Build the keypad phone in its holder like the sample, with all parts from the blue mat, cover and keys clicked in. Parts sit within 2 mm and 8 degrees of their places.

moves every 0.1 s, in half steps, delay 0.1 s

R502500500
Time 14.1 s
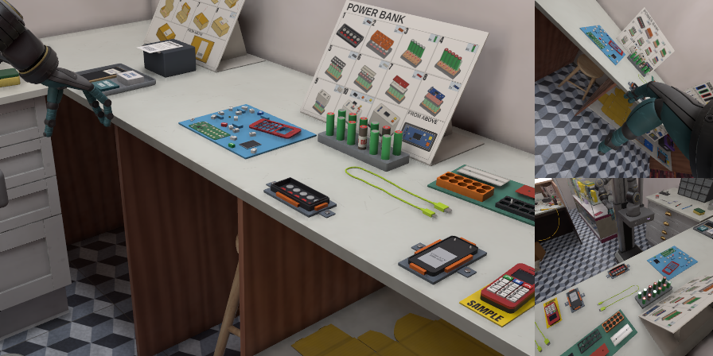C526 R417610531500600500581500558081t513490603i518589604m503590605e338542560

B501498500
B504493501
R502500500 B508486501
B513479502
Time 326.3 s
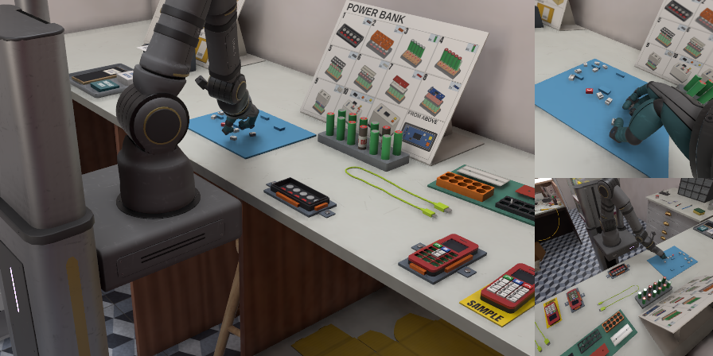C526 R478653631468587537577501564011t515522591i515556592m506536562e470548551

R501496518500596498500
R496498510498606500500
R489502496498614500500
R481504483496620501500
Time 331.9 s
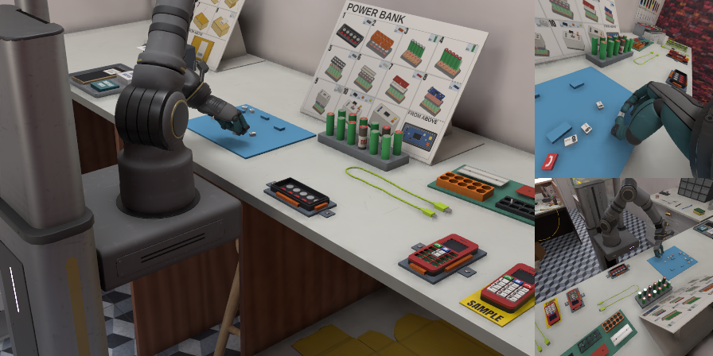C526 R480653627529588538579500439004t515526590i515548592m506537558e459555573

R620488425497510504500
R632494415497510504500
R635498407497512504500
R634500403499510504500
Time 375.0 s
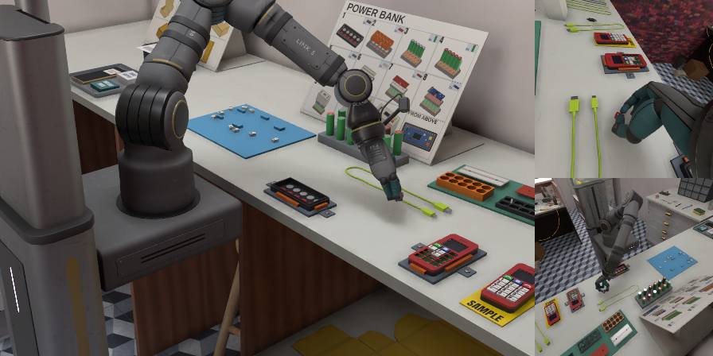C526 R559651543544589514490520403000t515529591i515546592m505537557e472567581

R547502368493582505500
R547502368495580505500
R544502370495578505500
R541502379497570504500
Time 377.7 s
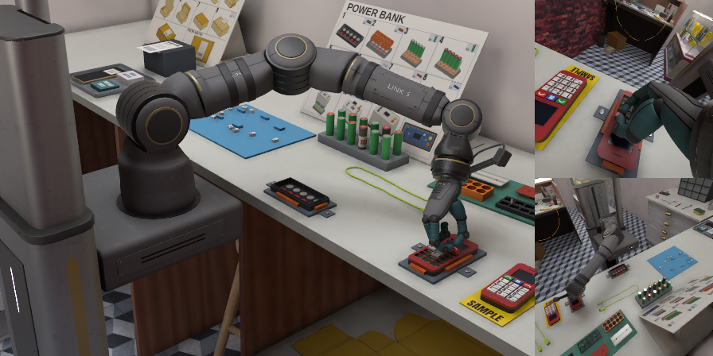C526 R574653501533591474418514444000t515529591i515546592m505537557e507592559

R500506502
hold
hold
R500502500
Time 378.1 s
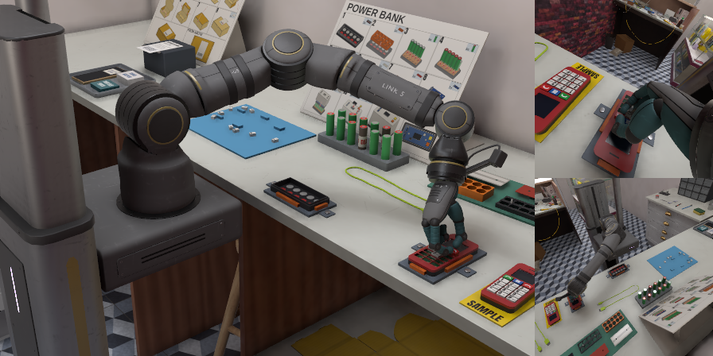C526 R573653501535591477423514437000t515529591i515546592m505537557e506591561

R500502498
R499502496496500497500
R499500496491500494500
R498500500481502495500
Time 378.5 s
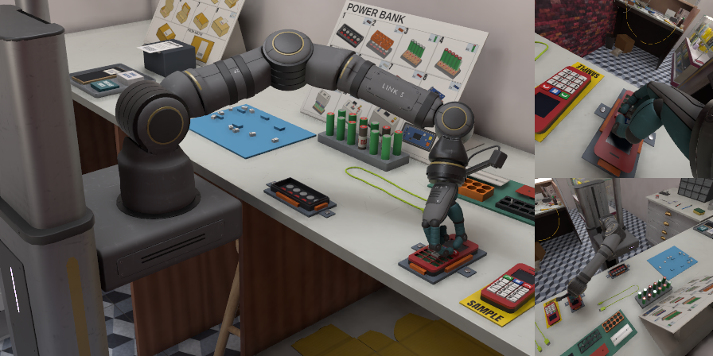C526 R573654501535591477423514437000t515528591i515546592m505537557e506591561

R500502502470502497500
R499502504465502500500
R501502504467500505500
R501502504475500504500
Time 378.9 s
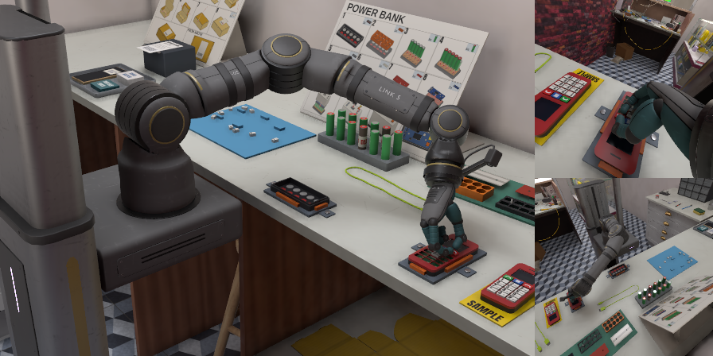C526 R573654501537586465423507436001t515528591i516546592m505537557e505594565

R502502502484500501500
hold
hold
hold
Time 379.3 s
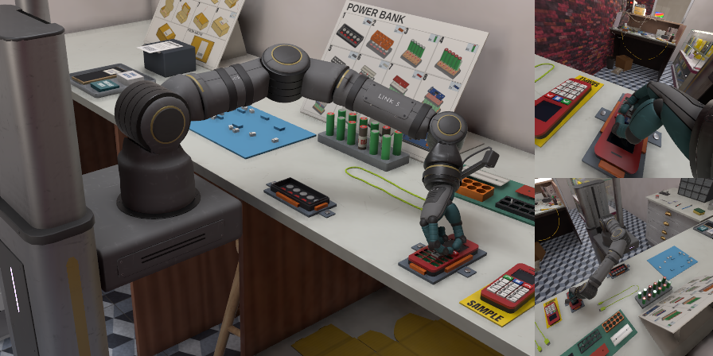C526 R573654501536582456423499436001t515528591i516546592m505537557e505599568

hold
hold
Rt500502499i500499500
Rt499500500i500499500
Rt500499500i500501500
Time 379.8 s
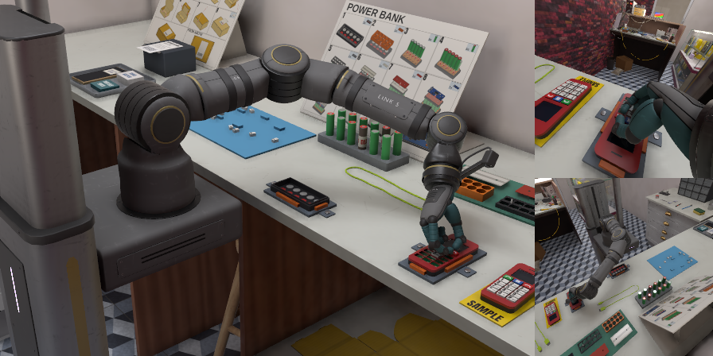C526 R573654501536582456423499436001t515528591i516546592m505537557e505599568

Rt500498500i500502500
R500500500t501497500i500503500
Rt500499500i499505500m500500502
Rt500501500
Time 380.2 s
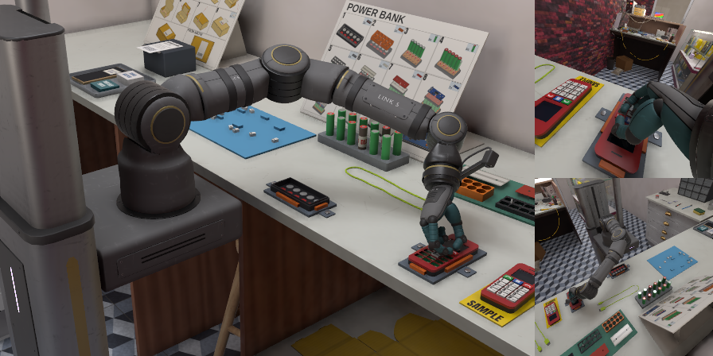C526 R573654501536582456423499436003t515527591i516548592m505537557e505599568

hold
Rm500500502
R500498500
R500498498505502505500m500500502
R502496498514506511500m500500502
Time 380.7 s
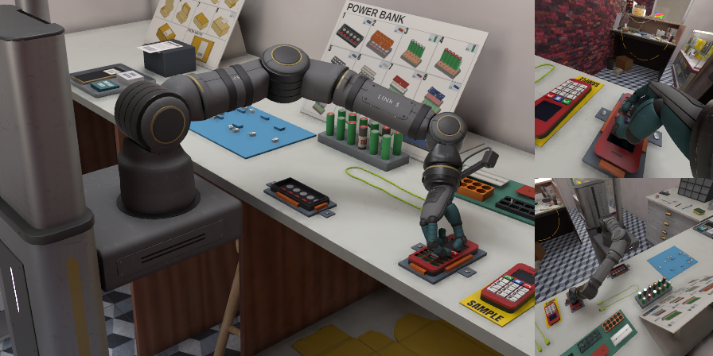C526 R573654501536582456423499436004t515527591i515552592m505537560e505599568

R502496498526508517500
R505494497531510521500
R505494497533510522500
R505496497532512524500
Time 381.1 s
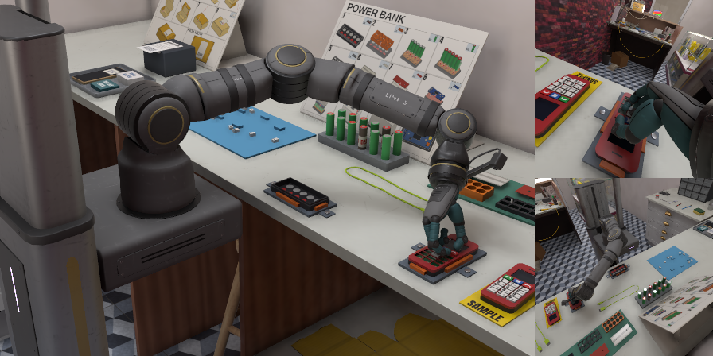C526 R574654501528588463421500439004t515527591i515552592m505537562e507597562

R502496498529510519500
hold
hold
hold
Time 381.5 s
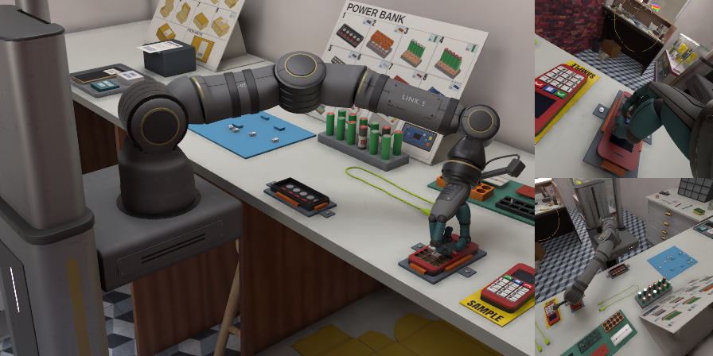C526 R574654501517596476418500443004t515527591i515552592m505537562e511598551

Rt500505500i501494500
hold
Ri501494500
Rt500503500i501494499
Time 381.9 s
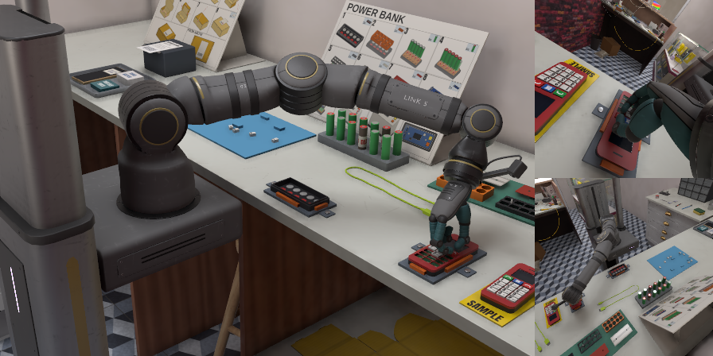C526 R574654501516596477418500443000t515531591i515548592m505537562e512598550

Rt500503500
Rt500503499
R500500500t500500499i500499499
R500502500t500502498i500497498m500500499
R500506500m500500497
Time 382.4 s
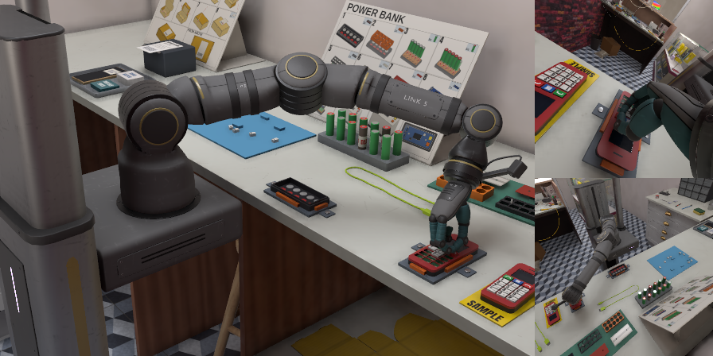C526 R574654501516596477418500443000t515533591i516543592m505537562e512598550

R500510500
R500514500m500500497
R500514500m500500498
R500516500t501503499i501496498
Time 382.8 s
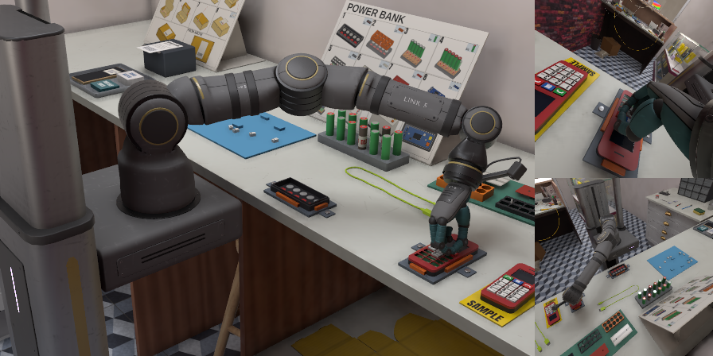C526 R574655501516596477418500443000t515533590i516542591m505537559e512598550

Rt501506498i501494497m500500498
Rt501508497i502493496m500500497
Ri501493496
Rm500500498
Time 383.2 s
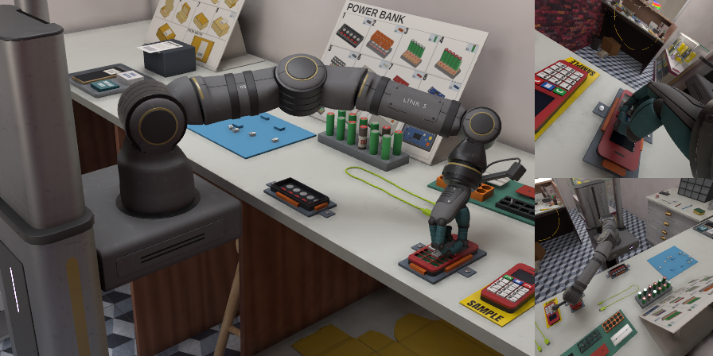C526 R574655501516596477418500443000t515533589i516542591m505537556e512598550

Rm500500498
hold
R502508498m500501498
R502500498
R500492498t500506498i500494497m500501500
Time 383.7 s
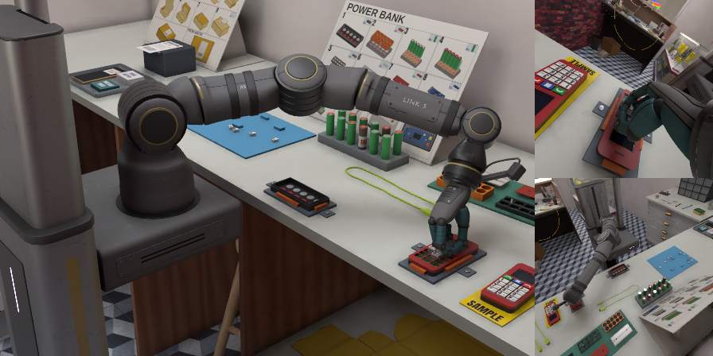C526 R574655501516596477418500443000t516534589i517542591m506537554e512599550

R500484498t499500500i499500499m500499504
R500474500t499493501i498508500m500498507
R497462506500496500500t500491501i498511501m500500505
R493452519500486500500i498510501m500500505
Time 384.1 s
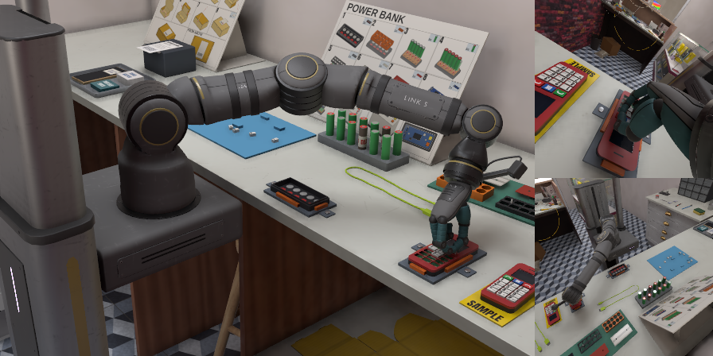C526 R574653501516596477418500443000t515532590i517544591m505536557e512598550

R485446540498472500500m500500504
R472446568498452498500i499502500
R460452595499432496500
R448464615501416494500e370402632
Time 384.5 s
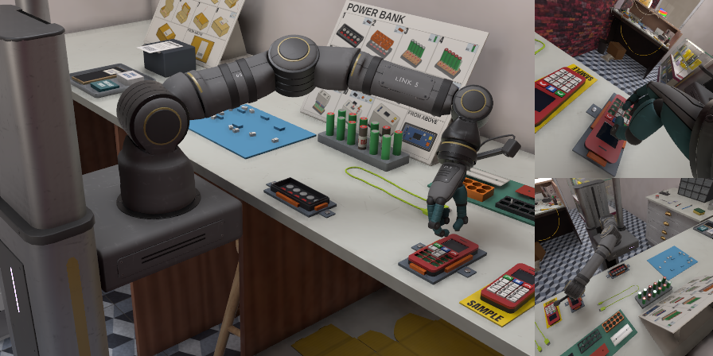C526 R572646506519596479425501434007t515525591i515554592m506536562e507590558

R440478630503406492500
R437490635507400493500
R434498639509398493500
R434502639513396496500
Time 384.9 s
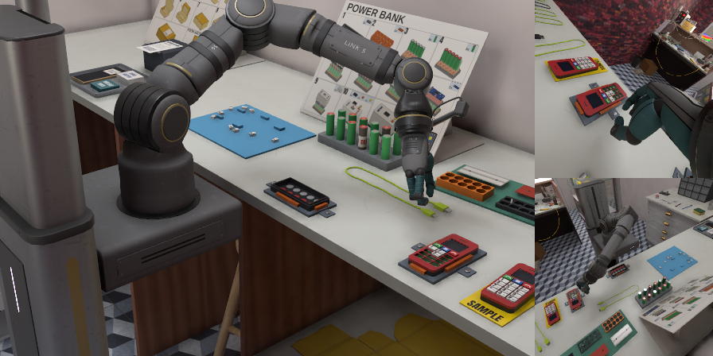C526 R565641525531595492463504407008t515525591i515554592m506536562e486574577

R434504639515396496500
R434504637516396499500
R434504637516396499500
R434502637516396501500
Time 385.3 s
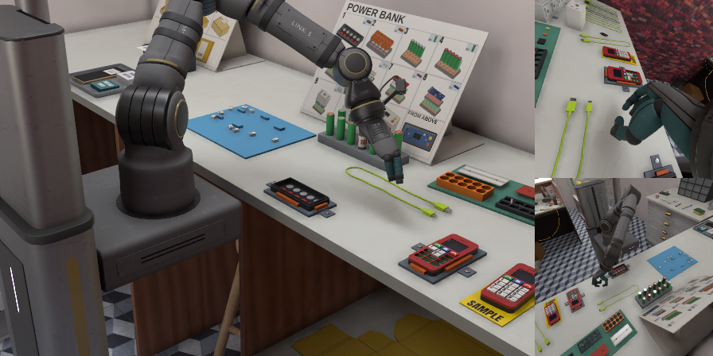C526 R555641547531594517518511402008t515525591i515554592m506536562e464559576

R434502637516396503500
R432502637513396504500
R430502636511398504500
R428500636510398504500
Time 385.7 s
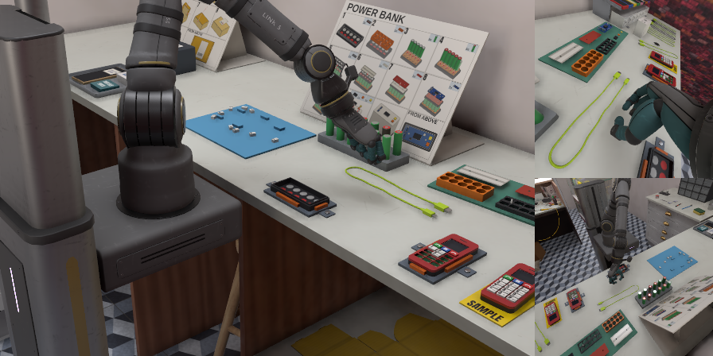C526 R544641569514592537567519428008t515525591i515554592m506536563e455548562

R426498636508398501500
R424496635508398499500
R423492633507398497500
R419492632507400495500
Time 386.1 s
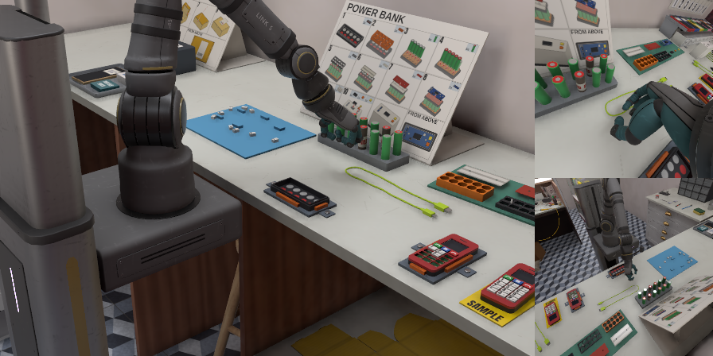C526 R531642590491590542594522474008t515525591i515554592m506536563e457544549

R417492632507400493500
R413494633509400493500
R411494633512400492500
R409494633514400492500
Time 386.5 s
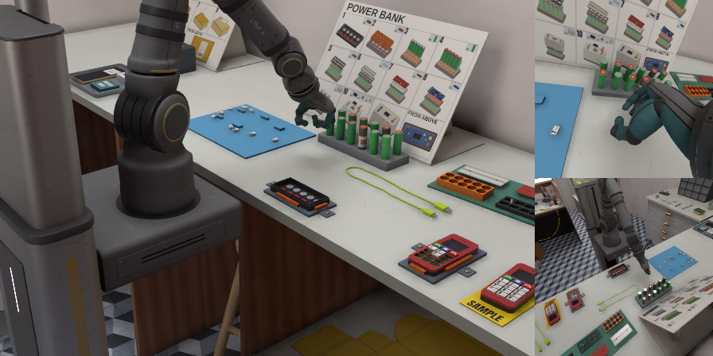C526 R518642610473590534595518526008t515525591i515554592m506536563e461544548

R407494632517400495500
R405494632517400495500
R401496631519400497500
R399496629518402499500
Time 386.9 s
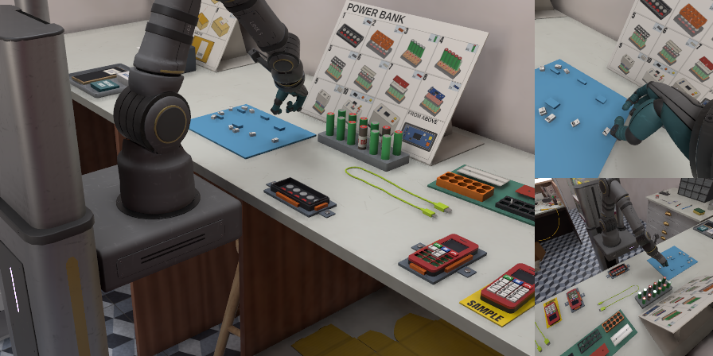C526 R503641630462590521568512572008t515525591i515554592m506536563e467547553

R397496627518402503500
R397500627515402505500
R398508625513402508500
R404522614509408508500
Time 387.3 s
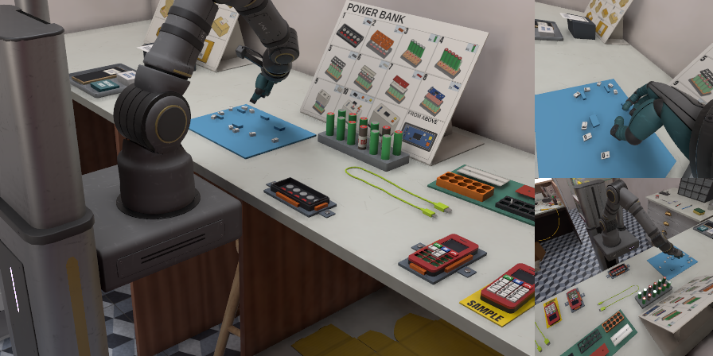C526 R487641649456589506522504597008t515525591i515554592m506536563e474554563

R414534599507418507500
R432544576503434507500
R453550553501454504500
R472548532501472504500
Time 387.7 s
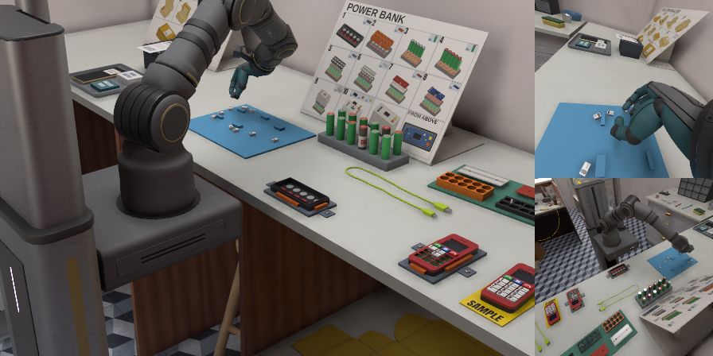C526 R473645665454588488476501597008t515525591i515554592m506536563e479571580

R487540516
R495526505
hold
hold
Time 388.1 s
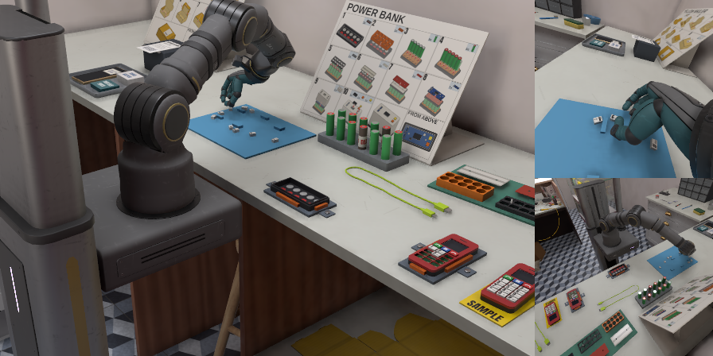C526 R469652669455587482464500593008t515525591i515554592m506536563e479581586

hold
R502500498
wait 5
R496502499500496500500
R490508500500494498500
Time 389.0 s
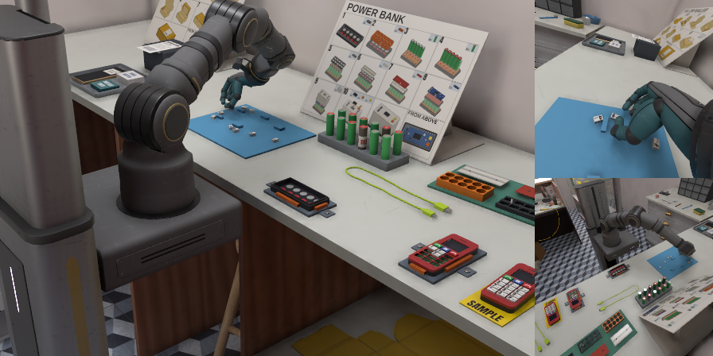C526 R469653669454587483464500593008t515525591i515554592m506536563e479581586

R486514502
R486516502
R490516500
R496516499
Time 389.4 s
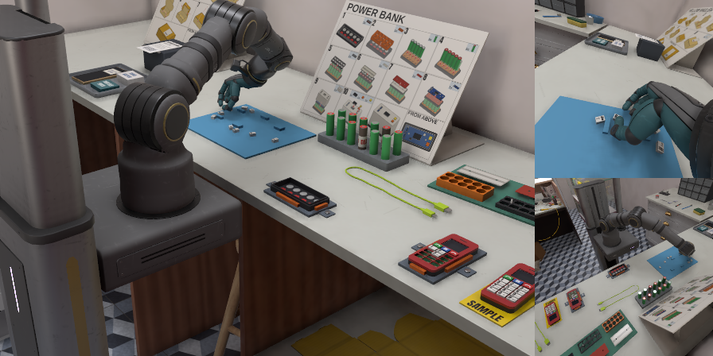C526 R467654669456588482462500593008t515525591i515554592m506536563e479582587

R498512498
R500508498
hold
hold
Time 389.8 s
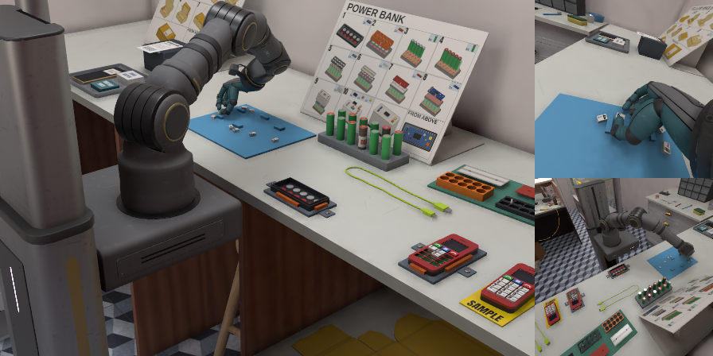C526 R466657669456588482462500592008t515525591i515554592m506536563e479583587

hold
Rt500506500i501495500
hold
Ri501495500
Ri501495500
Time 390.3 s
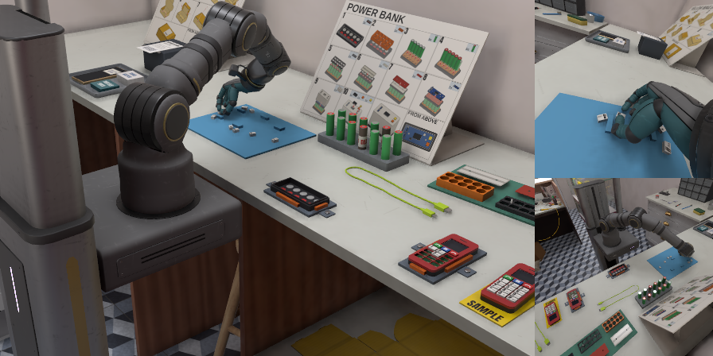C526 R466657669456588482462500592002t515529591i515551592m506536563e479583587

Ri500495500
Rt500498499i500499499
Rt500500498i500498498m500500498
Rm500500497
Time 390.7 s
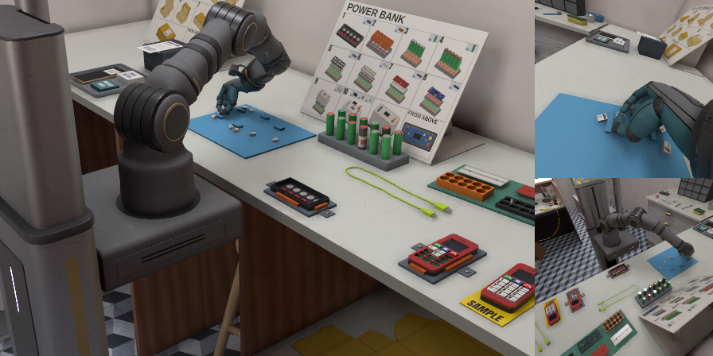C526 R466657669456588482462500592000t515529591i515547592m506536563e479583587

Rt500503499i500497499
Rm500500497
hold
hold
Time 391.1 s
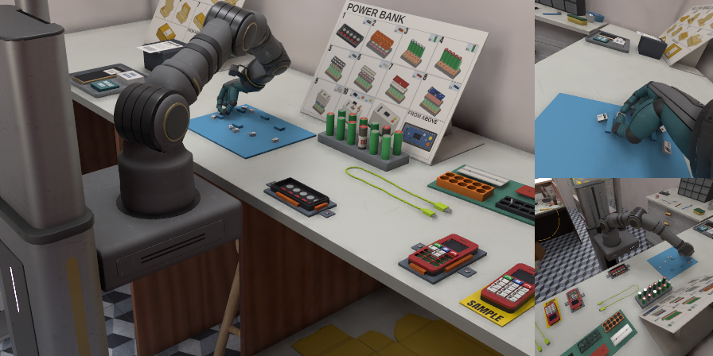C526 R466657669456588482462500592000t515529590i515547592m506536559e479583587

R502496498
R502492498
R502486498
R500478498
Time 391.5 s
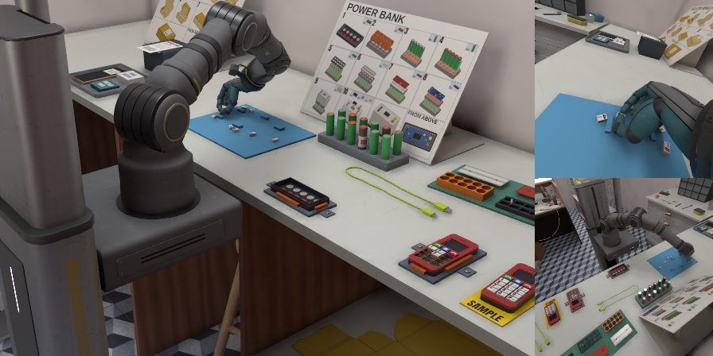C526 R467657669456588482462500592000t515529591i515547592m506536558e479583587

R500468498
R503458494
R512450480500504500500
R525446462500508500500e498440465
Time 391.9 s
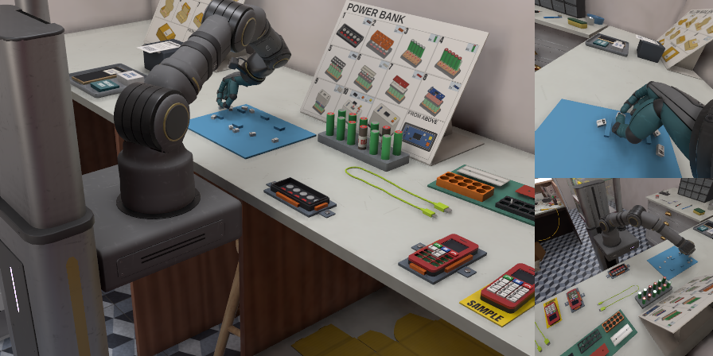C526 R467652669456588482462500593000t515529591i515547592m506536558e479581586

R539448436498514500500
R556454410498520500500
R567468390498524500500
R576482375496528497500
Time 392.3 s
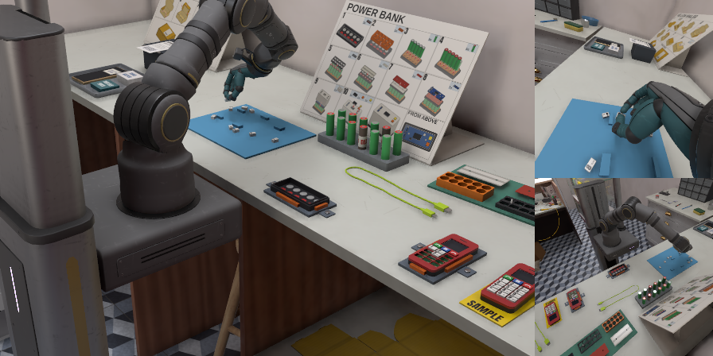C526 R473644660455588485469501595000t515529591i515547592m506536558e479570579

R579492367496530497500
R580496363496530497500
R580498363496530497500
R580500363496530497500
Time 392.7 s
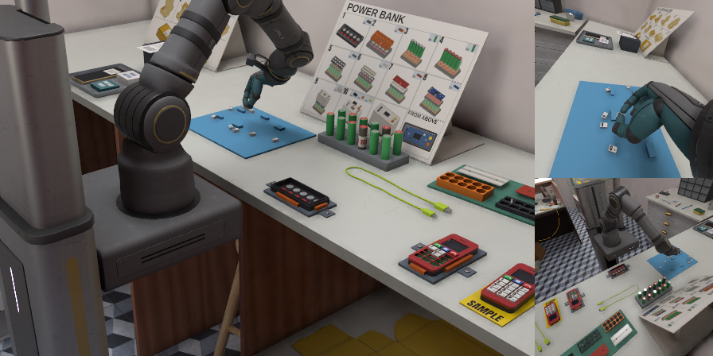C526 R485643640454588491485502599000t515529591i515547592m506536558e480558565

R582500364496530497500
R582500362496530499500
R582500364494530499500
R582500364494530499500
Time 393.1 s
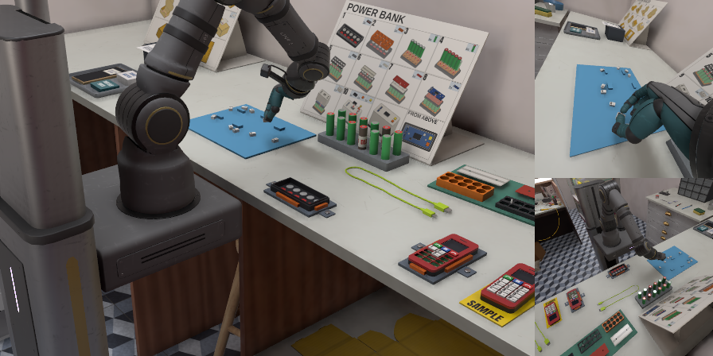C526 R497643619454589498502503600000t515529591i515547592m506536558e478552554

R582500364494530499500
R582500364496530499500
R582500364496530499500
R582500366496530499500
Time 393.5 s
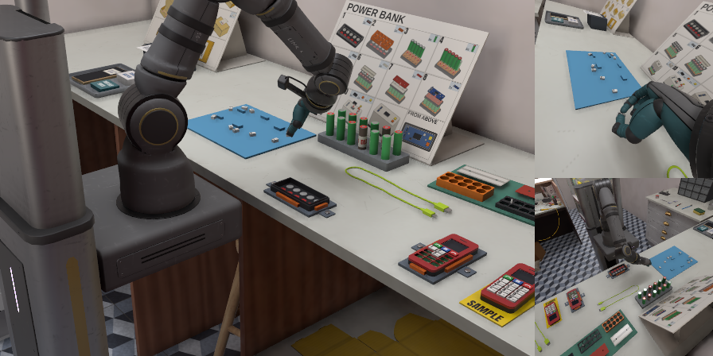C526 R510643598455589503518505598000t515529591i515547592m506536558e476549546

R580500363494530499500
R580500365494530499500
R580500363494530499500
R582500366496530499500
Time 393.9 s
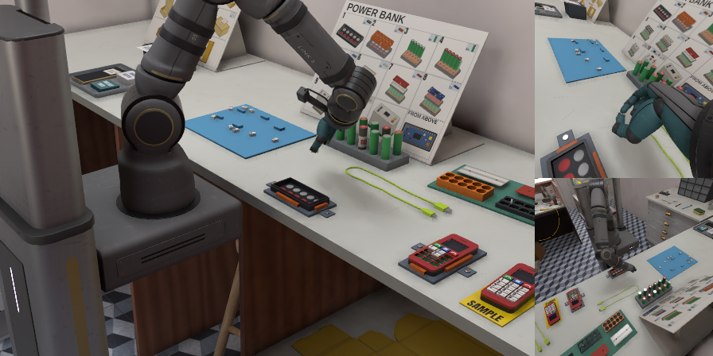C526 R522643578456590509534507594000t515529591i515547592m506536558e478549540

R580500363496530499500
R580502363496530499500
R580500363494530499500e539524474
R580500365494530499500
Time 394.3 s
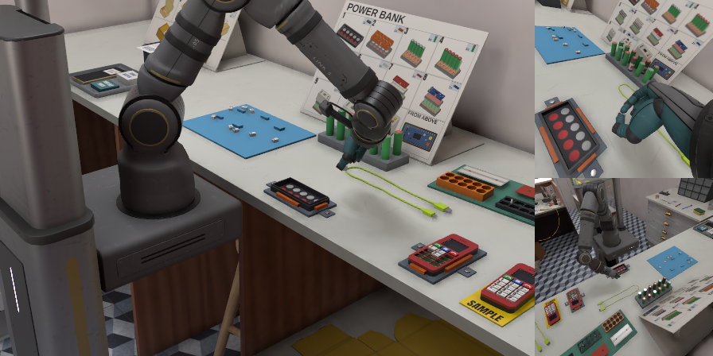C526 R535643557458590514548509587000t515529591i515547592m506536558e482551535

R582500366494530499500
R582500366496530499500
R580500365496530499500
R580500365496532499500
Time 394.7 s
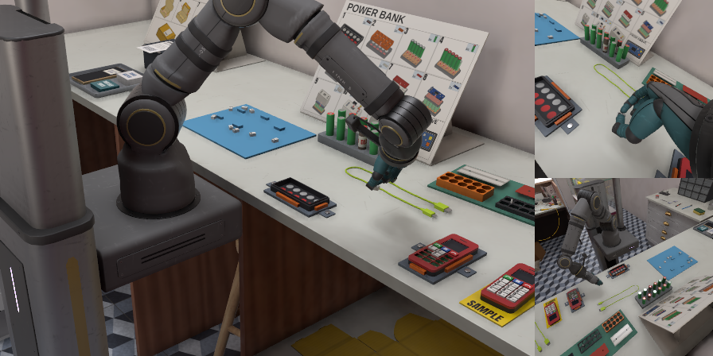C526 R547643536461590518562511578000t515529591i515547592m506536558e489556530

R580502365496532499500
R579502367496532499500
R575504371496530499500
R569508382496526499500
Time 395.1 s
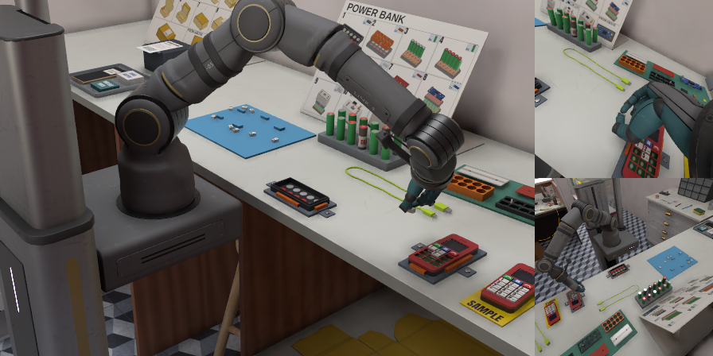C526 R560643515464591523574512566000t515529591i515547592m506536558e497564522

R557520402496522499500
R545530424496518499500
R530540452
R517542474
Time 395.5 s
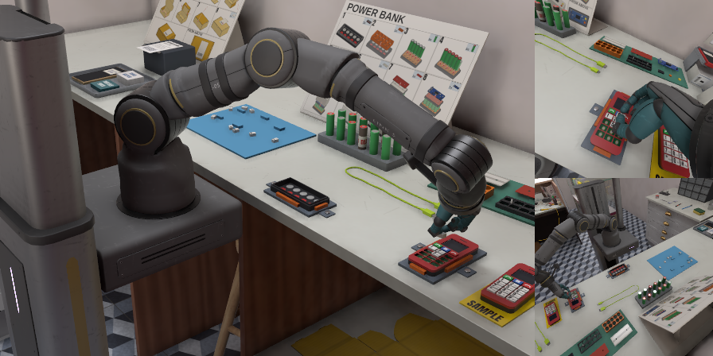C526 R569646500467591525581514557000t515529591i515547592m506536558e502576514

R508538491
R502530498500502500500
hold
hold
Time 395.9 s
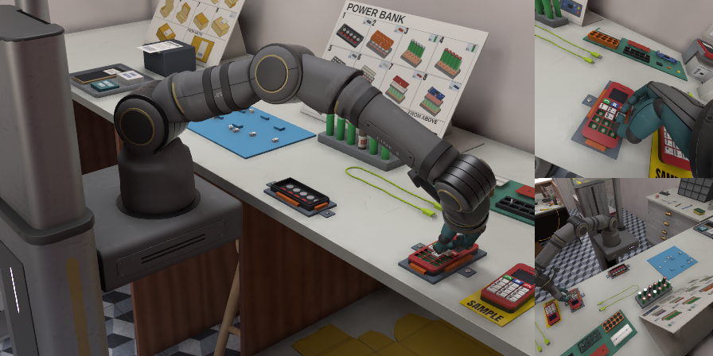C526 R570652498467591526582514555000t515529591i515547592m506536558e504581511

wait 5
R500500502
hold
hold
hold
hold
R500498502
hold
hold
hold
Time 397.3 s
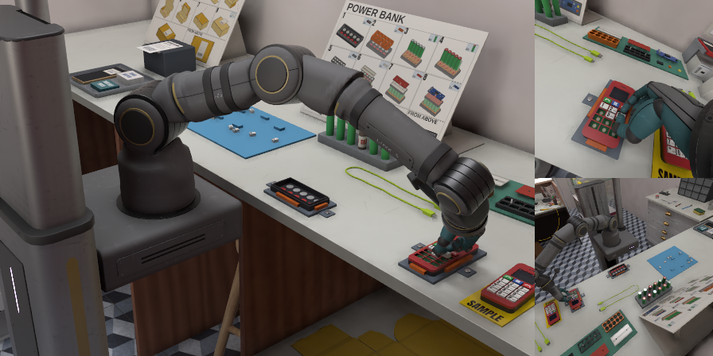C526 R570652498467591526582514555000t515529591i515547592m506536558e504581511

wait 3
R500500500498496500500
R498500498498494498500
R498502498
R498504500500496500500
R500506500
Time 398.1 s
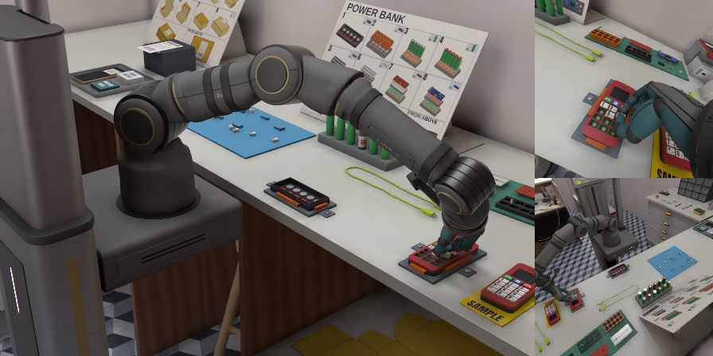C526 R570653498467591525581514557000t515529591i515547592m506536558e504581511

R500506500
R500506500
hold
R500502502
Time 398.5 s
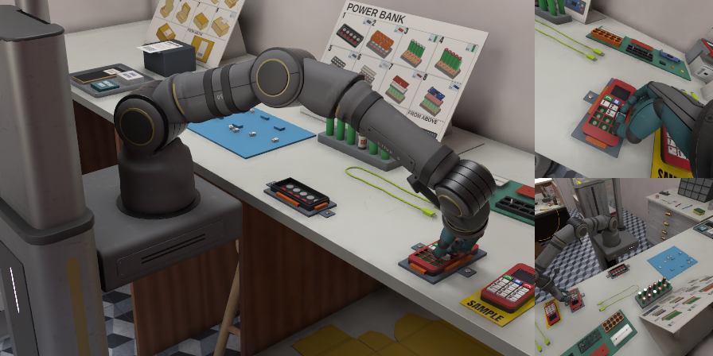C526 R569654498467591524581514558000t515529591i515547592m506536558e505582511

R501500504
R501500504504500503500
R501500504509500506500
R502502502519502505500
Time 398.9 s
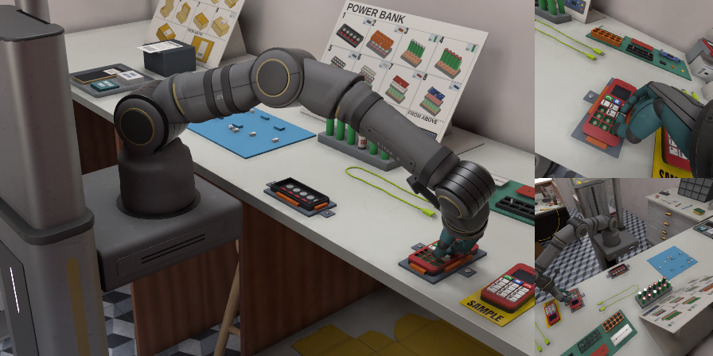C526 R570654498467591525581514558000t515529591i515547592m506536558e505583511

R500502498530502503500
R501502496535502498500
R499502496533502495500
R499502496525500496500
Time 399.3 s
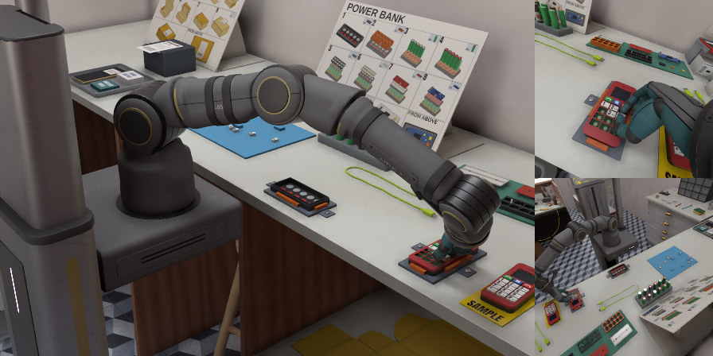C526 R570654498465586536581508558000t515529591i515547592m506536558e505589506

hold
hold
R500500500504500501500
hold
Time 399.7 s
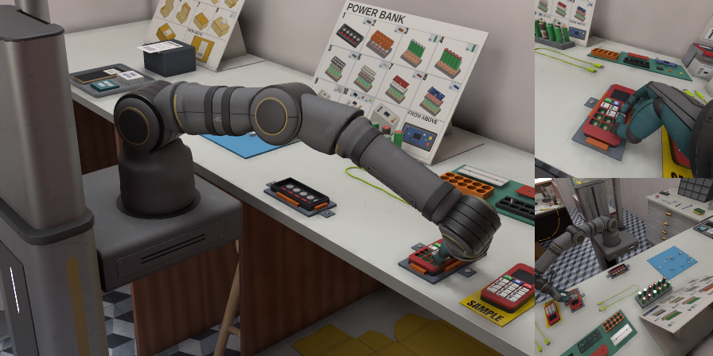C526 R570654498466583545581501559000t515529591i515547592m506536558e505594503

hold
hold
R500500502
hold
